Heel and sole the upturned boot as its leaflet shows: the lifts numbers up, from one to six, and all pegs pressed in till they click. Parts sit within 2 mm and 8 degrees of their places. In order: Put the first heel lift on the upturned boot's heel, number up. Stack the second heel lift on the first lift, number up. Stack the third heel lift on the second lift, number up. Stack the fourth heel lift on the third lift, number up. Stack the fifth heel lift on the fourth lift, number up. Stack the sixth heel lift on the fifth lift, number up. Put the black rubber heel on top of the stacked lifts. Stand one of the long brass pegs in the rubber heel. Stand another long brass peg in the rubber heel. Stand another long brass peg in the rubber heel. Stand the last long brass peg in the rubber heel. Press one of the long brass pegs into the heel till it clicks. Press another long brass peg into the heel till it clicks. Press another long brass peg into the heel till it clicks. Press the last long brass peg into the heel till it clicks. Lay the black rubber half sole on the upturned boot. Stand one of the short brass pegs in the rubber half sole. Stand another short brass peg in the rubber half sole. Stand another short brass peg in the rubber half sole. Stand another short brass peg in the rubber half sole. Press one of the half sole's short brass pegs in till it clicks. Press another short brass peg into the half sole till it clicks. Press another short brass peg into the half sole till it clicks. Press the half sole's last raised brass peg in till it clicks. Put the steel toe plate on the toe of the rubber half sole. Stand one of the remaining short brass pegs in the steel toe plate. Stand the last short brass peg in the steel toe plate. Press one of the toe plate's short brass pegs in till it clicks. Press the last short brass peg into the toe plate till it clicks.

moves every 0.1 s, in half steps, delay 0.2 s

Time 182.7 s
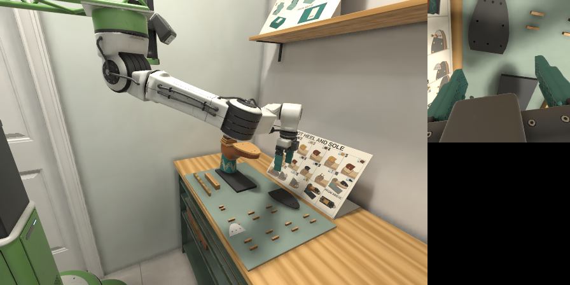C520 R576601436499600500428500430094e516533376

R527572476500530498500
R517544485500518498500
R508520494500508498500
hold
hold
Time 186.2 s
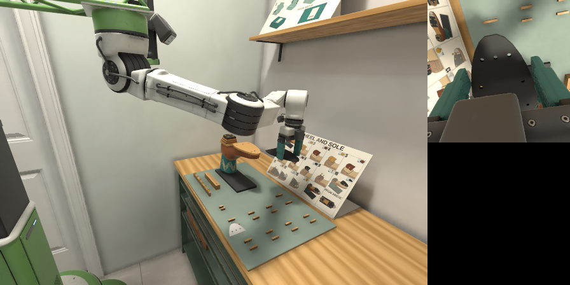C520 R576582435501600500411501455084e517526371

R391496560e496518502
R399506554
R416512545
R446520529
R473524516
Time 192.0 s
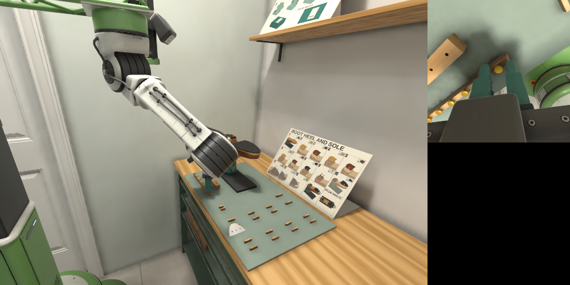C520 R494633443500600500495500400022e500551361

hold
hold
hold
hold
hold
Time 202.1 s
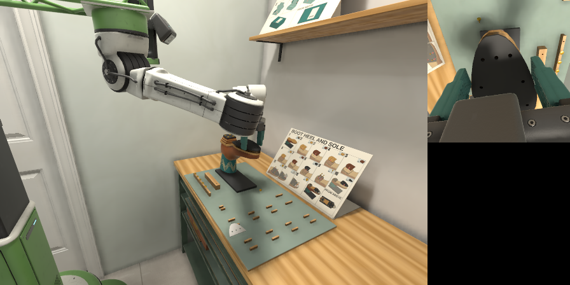C520 R542581452501600503415503448084e516526368

hold
R500498500
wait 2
R500504500
R500508500
R500510500
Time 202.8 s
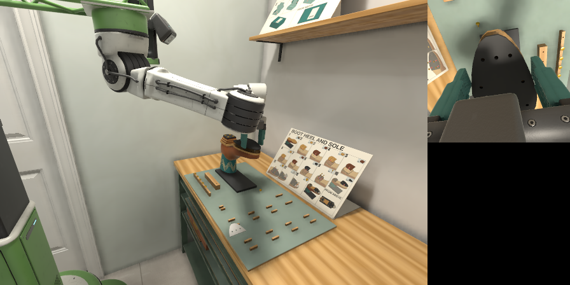C520 R543580452500600499411500454084e517525371

R500510498500498500500
R500510498
R500508500
R498506502
R498508502502500500510
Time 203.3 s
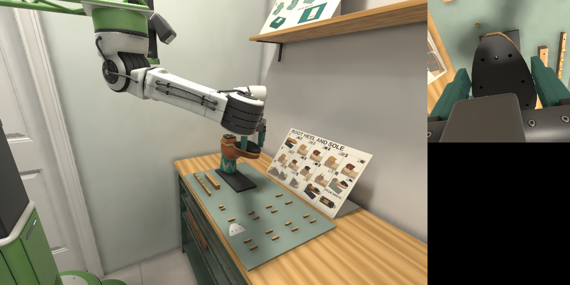C520 R543583452500600499411500454084e517527371

R498510500500500500509
hold
hold
hold
hold
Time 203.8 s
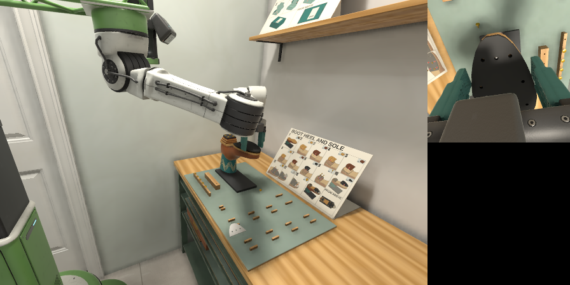C520 R543583452501600500411500454084e516527370

hold
hold
R500498500
hold
hold
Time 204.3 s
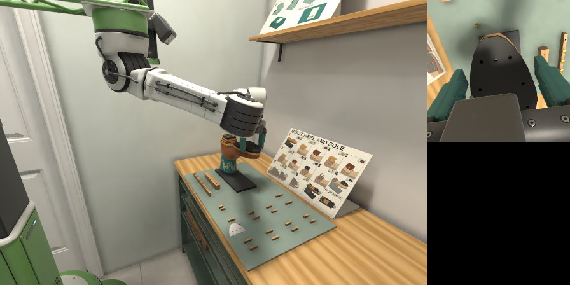C520 R543584452500600499411500454093e516528371

hold
hold
R500500500500500500494
hold
hold
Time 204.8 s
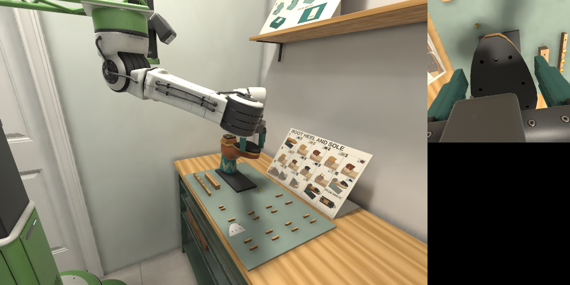C520 R543584452500600499411500454093e516528371

hold
R500498500500500500494
hold
hold
hold
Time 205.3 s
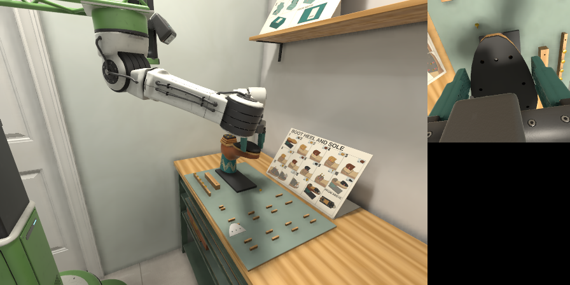C520 R543584452500600499411500454084e516528371

R500500500502500500494
Re502492498
R500500500500500500500
hold
R498498500
R498494500
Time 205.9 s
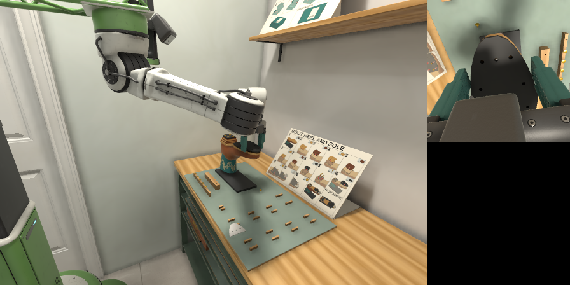C520 R543584452500600500411500454084e517527370

R498486500
R500480500
R500480500
R500484500
hold
hold
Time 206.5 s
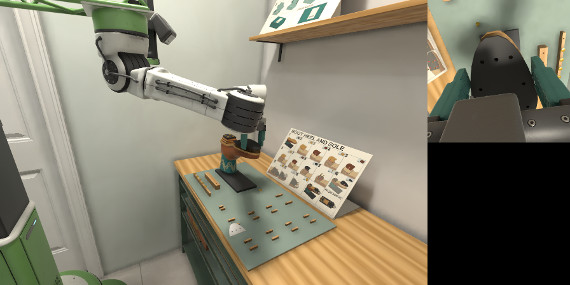C520 R543581452500600500411500454084e517525370

hold
R498502500
R498506500502500502500
R500510500
R500510500502500502500
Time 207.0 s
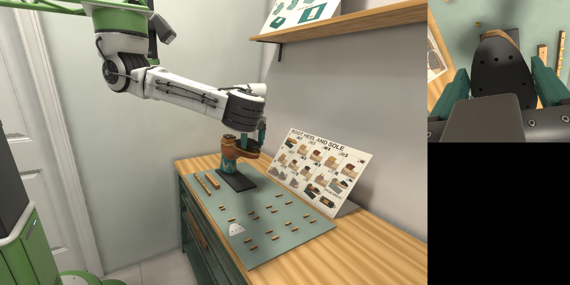C520 R543580452500600500411500454084e517525370

R500510502
R500510502
R500510500502500500500
R498510500
R498510500
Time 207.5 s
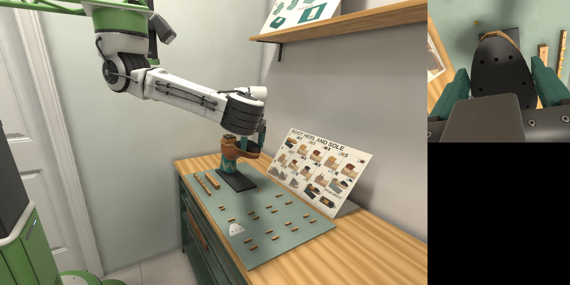C520 R543583453499600501411500454084e516527370

R500508500
R500508500500500500510
hold
hold
R500508500498500500500
hold
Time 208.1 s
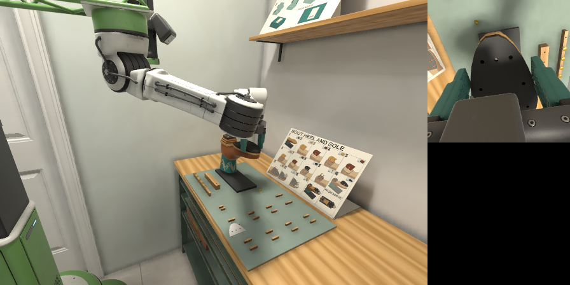C520 R543584453499600502412500453084e516528370

R500502500
hold
hold
hold
R500474500
R502450498
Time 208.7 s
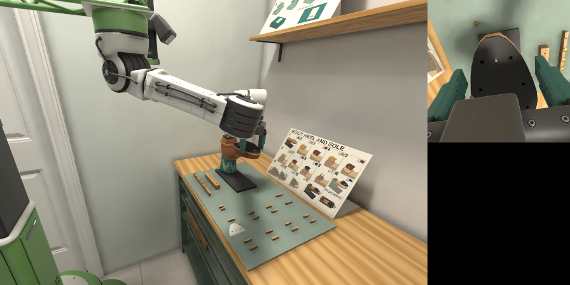C520 R543586453499600501412500453094e516529370

R509442487e505464490
R525452473500500502494e501466482
R549468447502500502500e492474468
R568490426502500504500
R572514422504500508500
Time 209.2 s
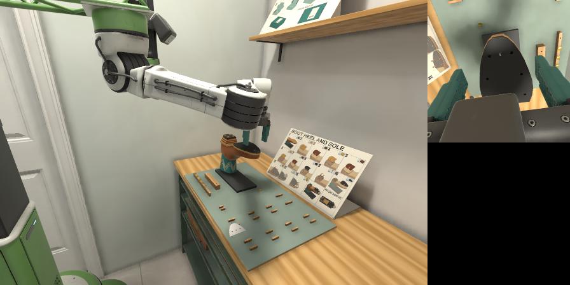C520 R546574449498600502412499453094e517522368

R561540437509500512494
R534574466517500517500e483544491
R508604496521500523494e484562507
R493620510523500527500e485574521
R489622517525500527494e486576531
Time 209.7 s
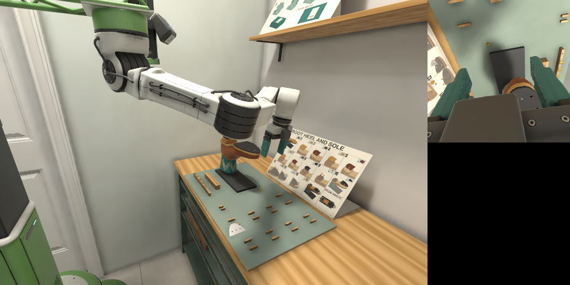C520 R560585434487599511412494453078e513526362

R489612517523500525500e488566537
R491598515519500521494e490556541
R493572510515500515500e494538534
R494546506511502509494
R498522502
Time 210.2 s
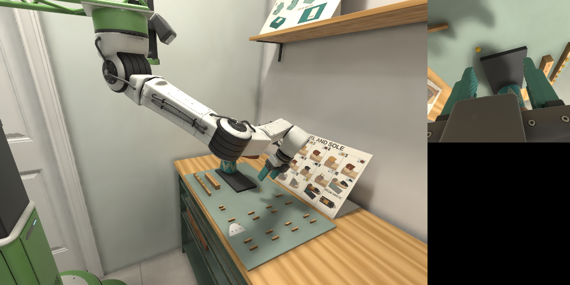C520 R558614438465589530415483450064e510544370

R500506500500500500494
R500498500
R500498500500500500494
hold
R500500500500500500494
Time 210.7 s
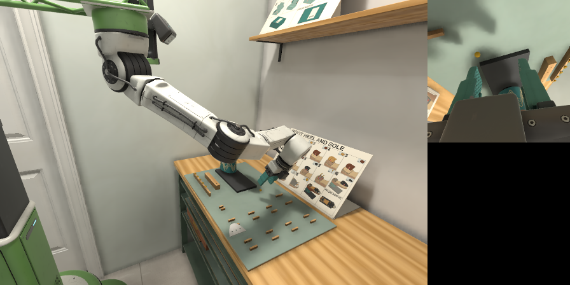C520 R558619438463587533415483450048e509547373

hold
R498500500500500500494
hold
R500498500500500500494
hold
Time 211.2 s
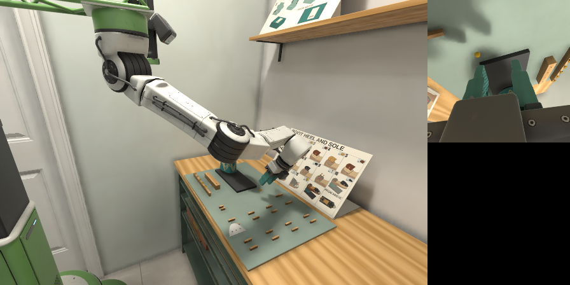C520 R557619438463587533415483450034e509547373

R500500502
R500508508510506499500
R503514516518510499500
R503518522526514501500
R503520526530516500497
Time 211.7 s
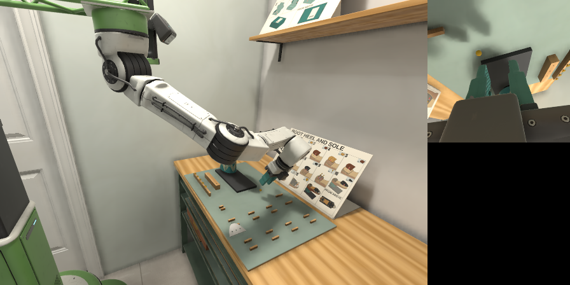C520 R558620440464585538414485452028e508548373

R501524526532518500500
R503522526532516500500
R503522526532516502500
R503520524532516504500
R503516520526512503500
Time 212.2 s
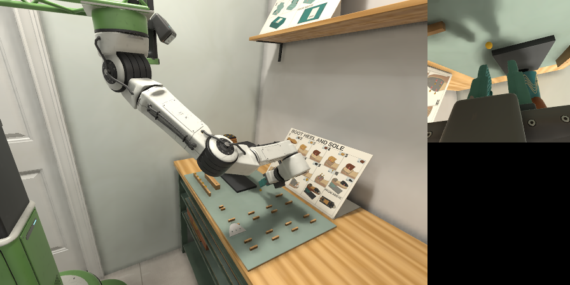C520 R559625446471571564408496462025e502558373

R501512514518508501500
R500506508510504501500
hold
hold
hold
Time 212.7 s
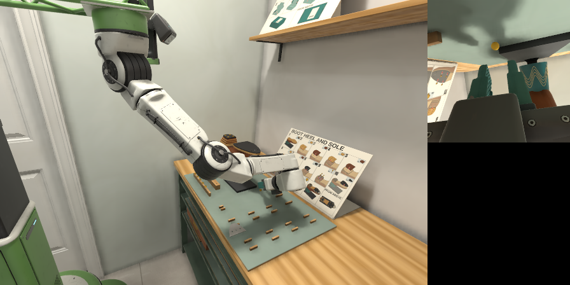C520 R559629450475557578405500469025e498564377

R497510512
R493522522
R493526520500498500500
R497524512e509496520
R498520506
R498516502
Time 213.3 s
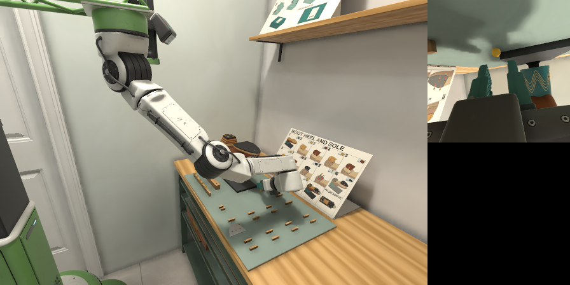C520 R558633453474557578405500469025e499564381

R500508500
R500506500500500500494
hold
hold
hold
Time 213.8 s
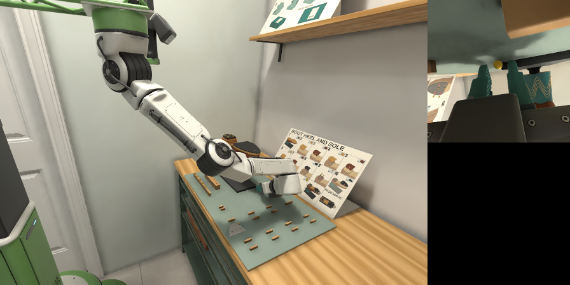C520 R558636454474557578405500468025e500564384

hold
R500498500500500500494
hold
R500500498500500500495
hold
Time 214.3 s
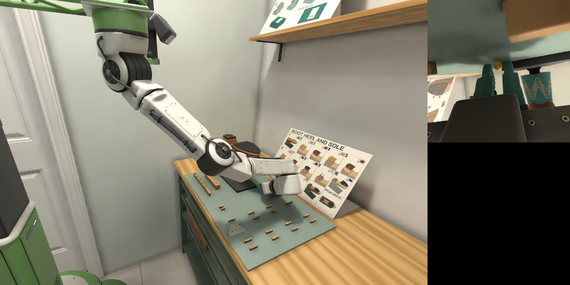C520 R558637454474557578405500468014e501564384

R500500500
R500496500
R500476500500500500497
R500452500500500498497
R508430500497494486497
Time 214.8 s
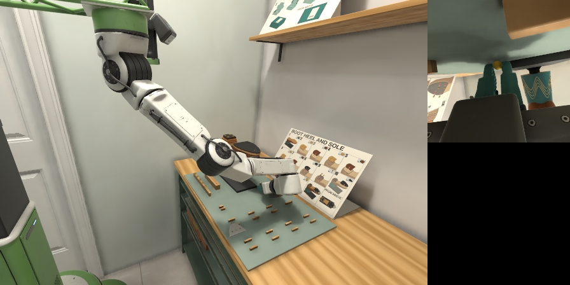C520 R558636454474557578405500468011e501564384

R516416497494484472497e501476450
R524406497490474459497e513460453
R528400494487466447497e520452457
R526396497485458443497
R520396495485456445497
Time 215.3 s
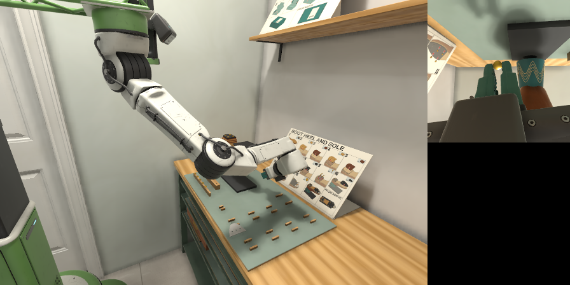C520 R562615454479567571413520455011e500559372

R510394495483454447497
R500394494481452449497e526432471
R492398494479452453497e527426474
R482406495477450455497e525428481
R468422498476448457497e519434483
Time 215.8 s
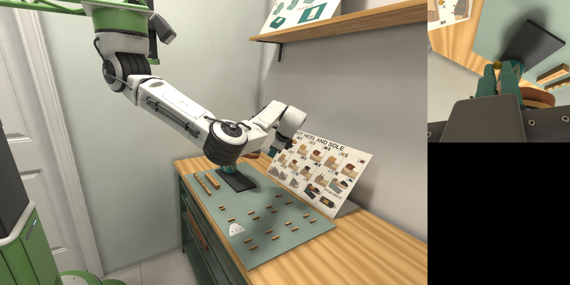C520 R565587452491585552457544421011e506544364

R452442499474446461497
R432464502472444465497
R418480503470444468497
R406496503470444470504
R404506503471448474500e510466501
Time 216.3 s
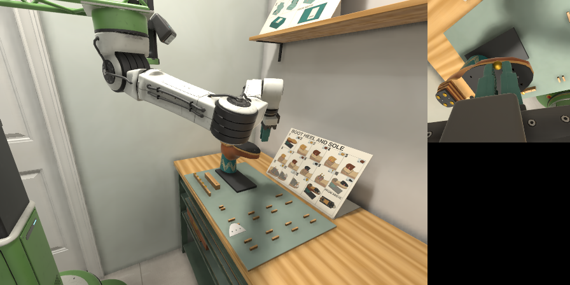C520 R553571452505596529515528405011e511528359

R420514502475458481500
R442520501479470489500
R468528502488482495500
R486528501
R496518500500498500500
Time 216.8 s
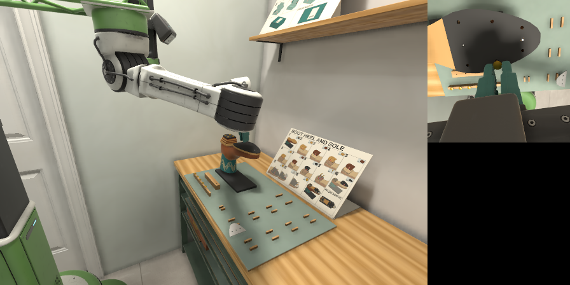C520 R533574452516598511553501415011e513521360

hold
hold
hold
R500502500498500500500
R500506500496500504500
R500510502496500506500
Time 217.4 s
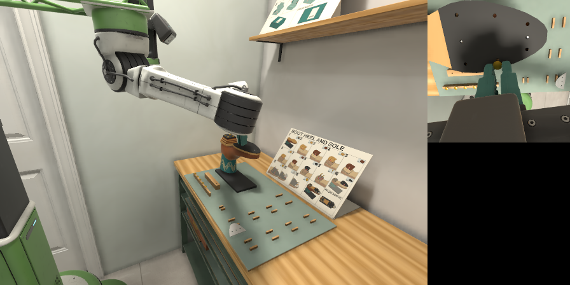C520 R532578452516598510555500416011e513523361

R498510502496500506500
R498510500496500504500
R500510500
R500510500500500502500
R500510500
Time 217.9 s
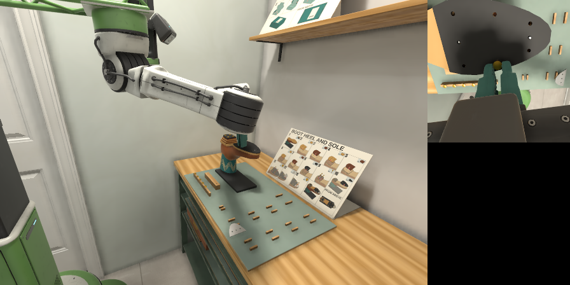C520 R532580453512599507555499417011e514523363

R500508500
hold
hold
hold
R498502498
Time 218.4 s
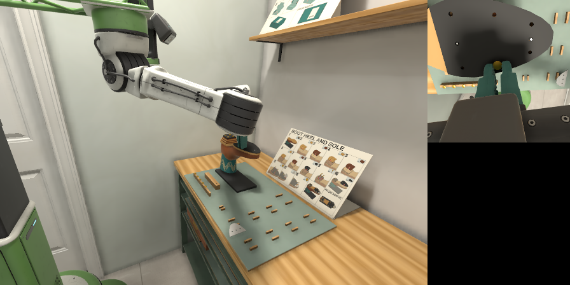C520 R532582453511599507555500417011e514525363

hold
hold
R498504498
R498506500
hold
hold
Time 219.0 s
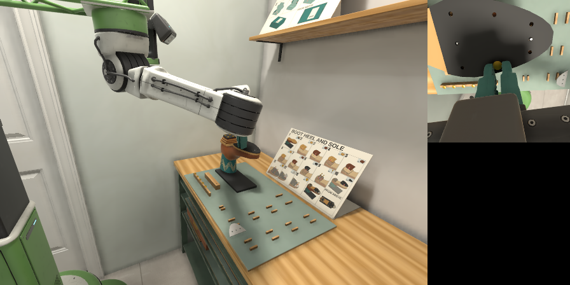C520 R532582453511599508555500417011e514525363

hold
R500502498500500500510
R500500498500500500507
hold
hold
R498498500
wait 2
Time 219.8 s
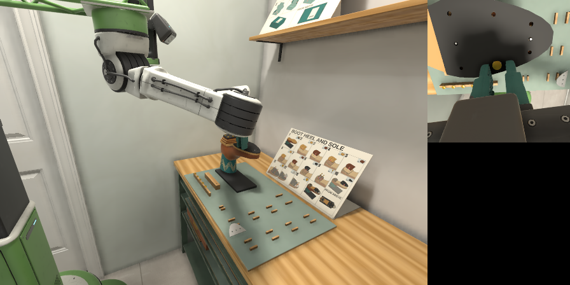C520 R532582452511599507555500417018e513525363

hold
R500478500
R494456500498500500503e508470500
R472452500498502502500e508468500
R444466499e504480498
R422492496498504504500
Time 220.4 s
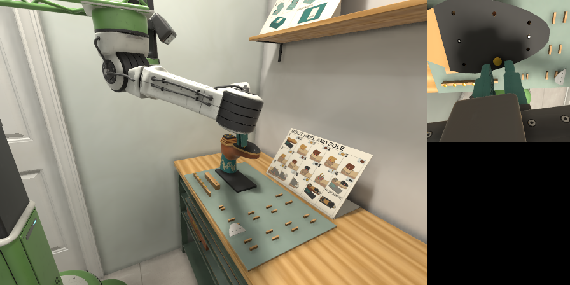C520 R531578452511599507555500416018e514522363

R410520495496506506500
R420560496496506506500
R434590500496504506500
R444604499496504506500e482566507
R448606497498506506500e478562507
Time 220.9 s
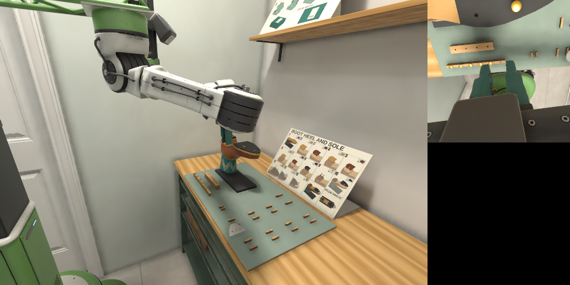C520 R512579452508600504552500414021e514525363

R448608497498506506500
R448606497496506504500
R452600499496504504500
R456588498498504504500
R468566498
